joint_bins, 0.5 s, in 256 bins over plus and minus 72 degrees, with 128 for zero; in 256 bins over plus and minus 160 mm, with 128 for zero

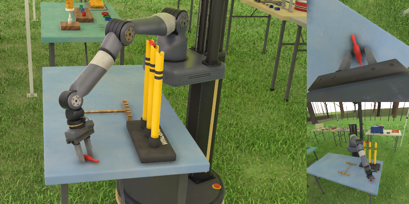R joints -20 93 30 19 61 71, 618 276 15, -15 25 -96, 87 49 -1, 42. Torso joints 574. Base. Camera 1207 1600 863, -51 -77 -39, -84 53 6

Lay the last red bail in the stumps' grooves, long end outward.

128 129 126 128 130 128 1 128 128 128 128
